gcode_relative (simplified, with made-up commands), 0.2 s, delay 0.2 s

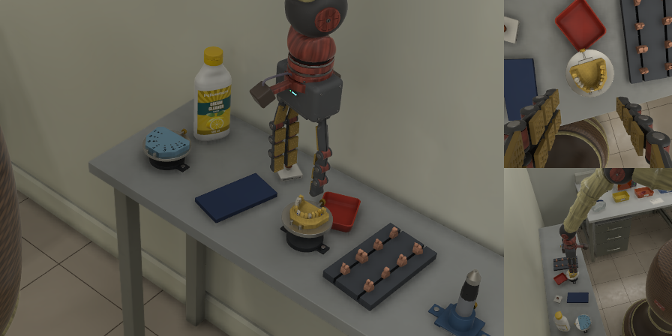R 393 -473 152, 0 -1 -100, -58 -82 1, 67. Camera -582 -682 947, 75 22 -63, 32 -95 5

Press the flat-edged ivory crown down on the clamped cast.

G91 G1 X0.7 Y0.4 Z3.1 A0.0 B0.0 C0.0 S89.9
